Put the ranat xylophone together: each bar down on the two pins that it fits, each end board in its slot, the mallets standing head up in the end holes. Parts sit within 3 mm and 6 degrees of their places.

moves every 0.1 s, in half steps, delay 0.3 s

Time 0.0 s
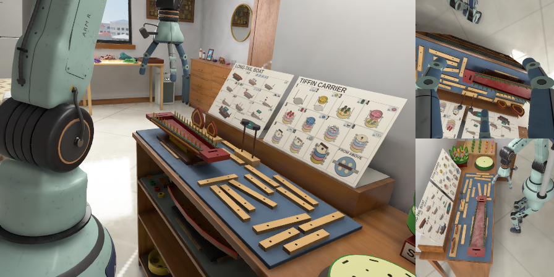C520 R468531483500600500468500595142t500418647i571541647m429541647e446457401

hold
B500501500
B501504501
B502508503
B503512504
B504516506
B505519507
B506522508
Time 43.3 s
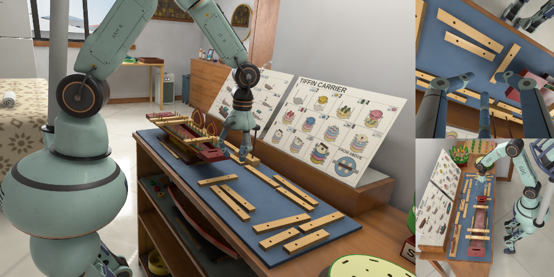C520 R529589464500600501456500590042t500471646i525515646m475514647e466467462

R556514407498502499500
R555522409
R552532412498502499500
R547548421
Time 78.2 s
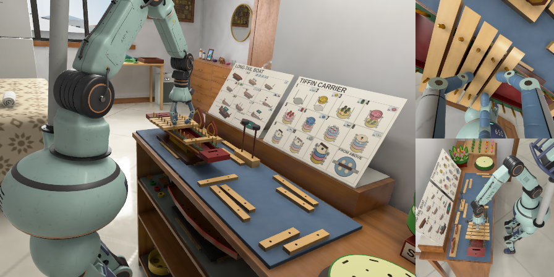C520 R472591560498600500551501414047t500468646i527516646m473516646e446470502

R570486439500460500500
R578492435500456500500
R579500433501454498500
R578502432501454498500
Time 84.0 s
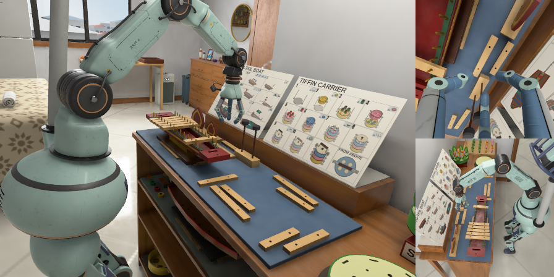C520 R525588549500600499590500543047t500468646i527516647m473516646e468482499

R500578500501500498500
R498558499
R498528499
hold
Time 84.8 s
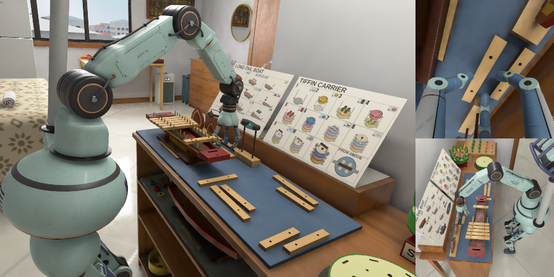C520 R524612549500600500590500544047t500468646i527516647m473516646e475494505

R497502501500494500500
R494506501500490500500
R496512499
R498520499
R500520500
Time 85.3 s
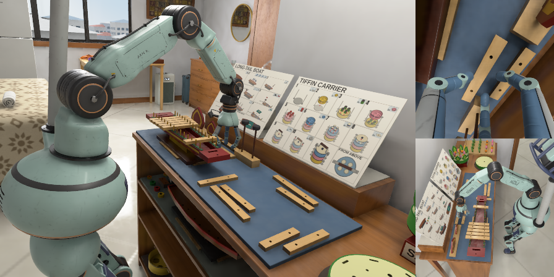C520 R524612549500600500589500545047t500468646i527516647m473516646e475494505

R502516501
R502510501
R500504500
hold
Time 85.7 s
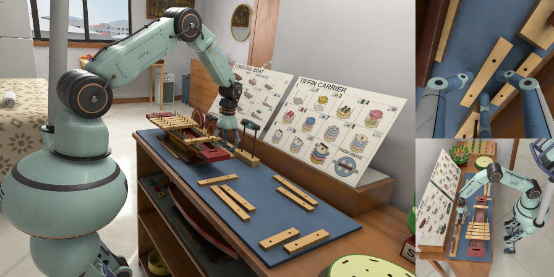C520 R524616549500600500588500547047t500468646i527516647m473516646e475495506

hold
Rt500509500i493496500m507496500
hold
hold
Rt500504500m503498500
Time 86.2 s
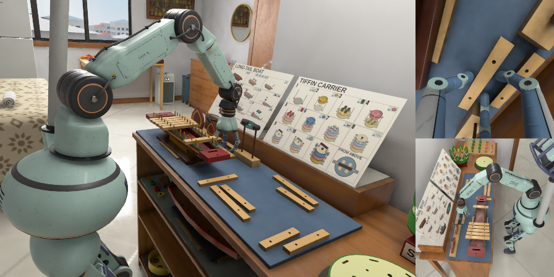C520 R524617549500600500588500547047t500468646i527516647m473516646e476496506

Rt500505500i496497499m503497500
Rt500507500i495496499m504496501
Rt500508499i494494498m505495500
Rt500509497i494494498m505494499
Rt500509495i496493497m504494497
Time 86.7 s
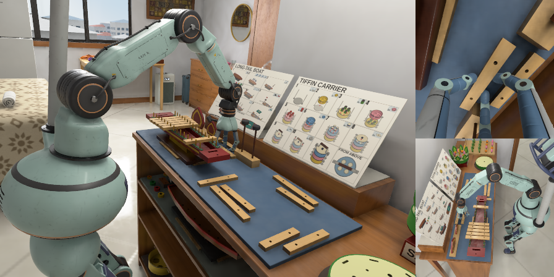C520 R524617549500600500588500547032t500476647i520513647m480512647e476496506

Rt500510494i498492498m503494496
hold
hold
R497470501
R494436501500504500500
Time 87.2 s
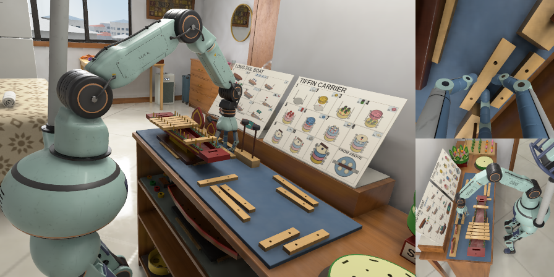C520 R524617549500600500588500547028t500476647i518512646m482512646e476496506

R486412500500514500500
R475402498500524500500
R461406497500538500500
R450422500499550502500
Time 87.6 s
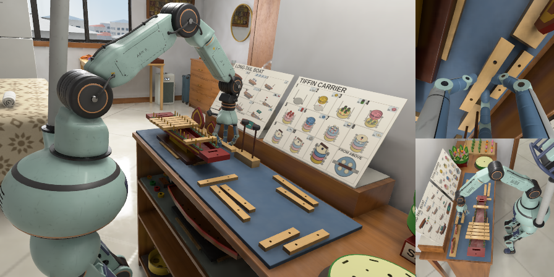C520 R522605549500600500590500543028t500476646i518511646m482512646e472489503

R441438501499558502500
R440458500499560502500
R442472500500558500500
R442480500500558500500
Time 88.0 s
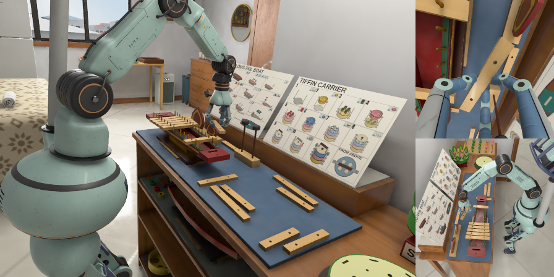C520 R512588549501600500600499508028t500476646i518511647m482512646e461476497

R441486498501558503500
R440490500501558503500
R442494500500558500500
R440494500500560500500
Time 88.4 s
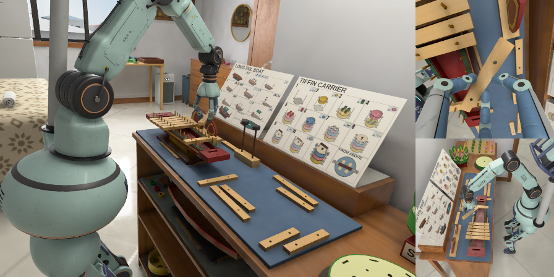C520 R498583548500600500593500464028t500476646i518511646m482512646e453469494

R440498500499558502500
R445502499499554502500
R460510499502542501500
R472518498502528501500
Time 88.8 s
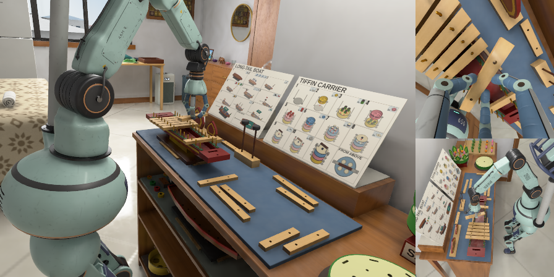C520 R485582548500600500569499427028t500476646i518511647m482512646e447465492

R487516498500514500500
R497510501
R499506502
R500504500
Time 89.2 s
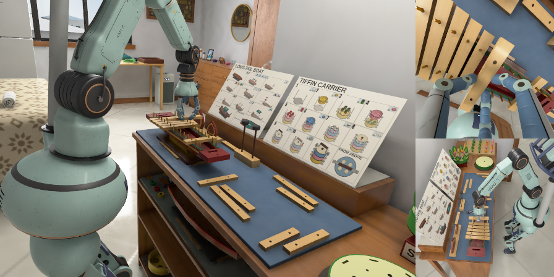C520 R479584548501600500550500414028t500476646i518511646m482512646e445465492

R500502500
hold
hold
hold
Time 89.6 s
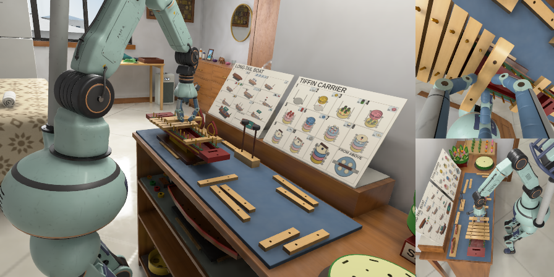C520 R479586548500600500550500414028t500476646i518511647m482512646e445465493

hold
R499504497501502498500
R498508496504504498500
R498510499504502498500
R498514499
R498516499
R500516500
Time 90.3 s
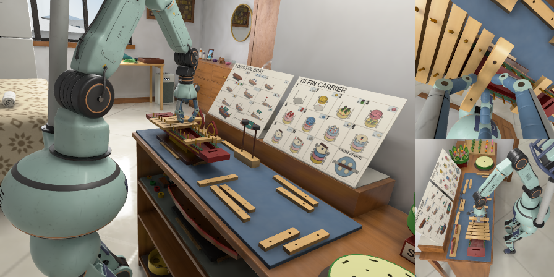C520 R478587548502600502549501413028t500476646i518511646m482512646e445465492

R502516501
R500518500
hold
R500504500
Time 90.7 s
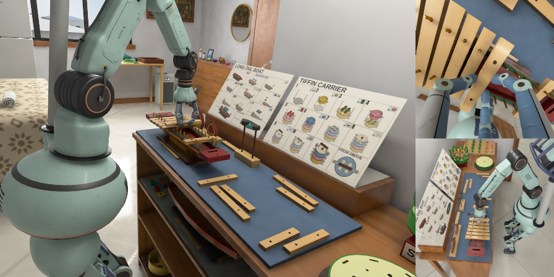C520 R478590548502600502549501413028t500476646i518511646m482512646e446466494

hold
hold
Rt500501500i501500500m498500501
Rm499500500
R501500498t500499500i501500500m499500500
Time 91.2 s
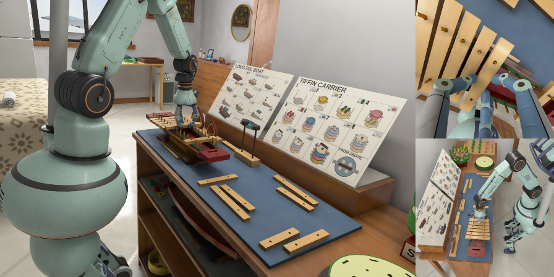C520 R478592548502600502549501413028t500476646i518511646m482512646e447467495

Rt500498500i503501500m498501500
Rt500496500i504502500m496502500
hold
Rt500499499i504502500m496501500
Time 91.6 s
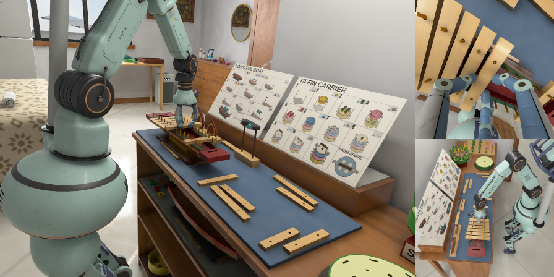C520 R478592547502600502549501413031t500474647i519512647m482513646e447467495

hold
hold
Rm498500500
hold
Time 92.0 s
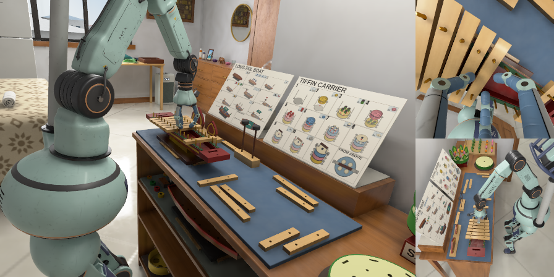C520 R478592547502600502549501413040t500472646i524515647m477514646e447467495

R501498498
R502492497
R507476490
R512460479
R530462453
R551474426
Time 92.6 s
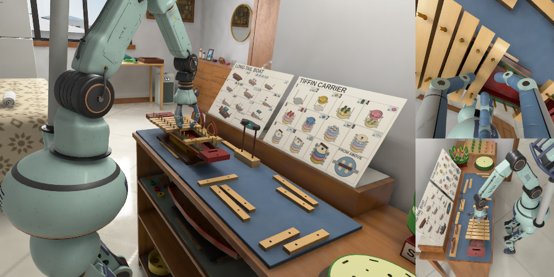C520 R479590546502600502549501413041t500472646i524515647m475514646e446465493

R560490412
R561502411
R559510410
R558512411
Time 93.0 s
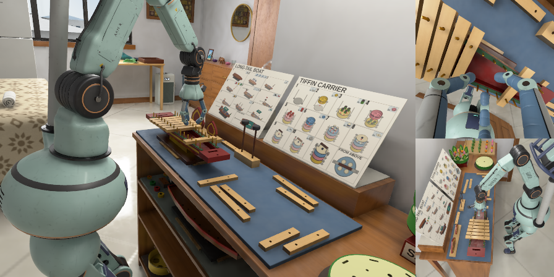C520 R489584532502600503549501413041t500472646i524515647m475514646e446462483

R560514408
R562516409497498501500
R560518412
R560518412
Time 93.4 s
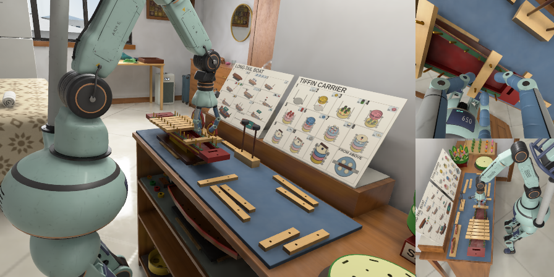C520 R500586515501600503549502413041t500472646i524515647m475514646e449461479

R561516411
R559516410
R559518410
R560516412
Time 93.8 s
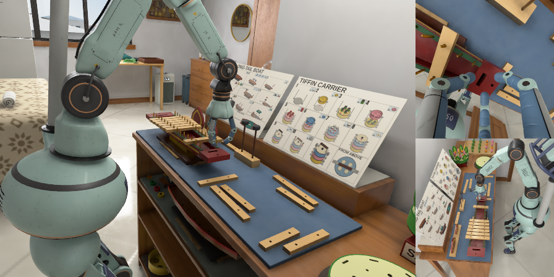C520 R515590493501600502550502413041t500472646i524515647m475514646e458464472

R561516411497500498500
R558518411
R558518411497498501500
R560516412
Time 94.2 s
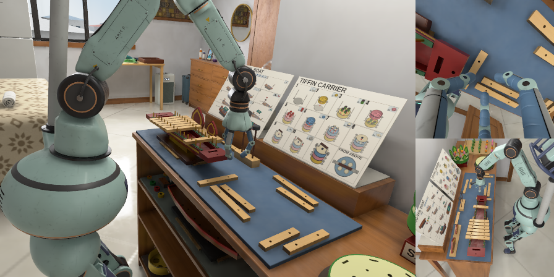C520 R528593473501600502550501413041t500472646i524515647m475514646e468468466

R561516411
R559516410
R558516411
R558518411
